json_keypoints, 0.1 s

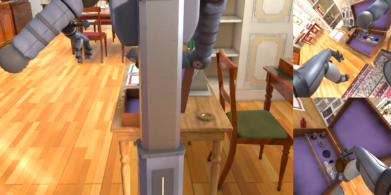R 418 -59 175, 0 0 -100, 40 -92 0, 52, tips 15 10 124, 24 77 126, 6 78 125, -10 43 56, -22 42 51. L 331 269 377, 0 0 -100, -86 51 0, 52, tips 15 -13 125, 23 -81 126, 6 -80 125, -10 -40 66, -22 -39 59. Base. Camera -1038 172 742, 91 -13 -39, -14 -99 -2
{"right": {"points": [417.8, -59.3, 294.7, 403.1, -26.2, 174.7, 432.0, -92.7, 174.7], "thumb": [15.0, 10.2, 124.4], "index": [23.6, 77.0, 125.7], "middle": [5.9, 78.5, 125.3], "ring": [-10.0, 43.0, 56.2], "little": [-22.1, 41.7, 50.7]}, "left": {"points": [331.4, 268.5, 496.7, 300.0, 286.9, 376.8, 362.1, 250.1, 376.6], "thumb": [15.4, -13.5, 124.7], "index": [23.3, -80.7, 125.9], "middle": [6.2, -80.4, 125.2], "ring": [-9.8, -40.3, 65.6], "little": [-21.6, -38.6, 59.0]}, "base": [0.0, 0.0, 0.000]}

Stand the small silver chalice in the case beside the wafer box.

{"right": {"points": [434.5, -67.5, 294.4, 425.6, -40.0, 174.4, 442.7, -95.2, 174.4], "thumb": [15.9, 28.4, 122.3], "index": [22.5, 67.0, 124.3], "middle": [6.0, 69.2, 123.3], "ring": [-10.2, 42.4, 56.0], "little": [-21.6, 41.7, 51.0]}, "left": {"points": [331.3, 268.4, 496.7, 299.9, 286.8, 376.8, 361.9, 250.0, 376.6], "thumb": [15.4, -13.6, 124.7], "middle": [6.3, -80.7, 125.1], "little": [-21.4, -38.6, 59.1]}}
